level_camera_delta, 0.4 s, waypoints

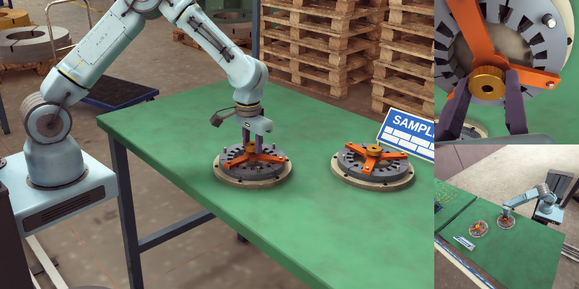R 71 565 1100, 1 100 1, -59 0 81, 39. Base. Camera 636, -1 46 89, 100 2 0

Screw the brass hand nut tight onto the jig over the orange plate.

R518500503500604502489 B500500500
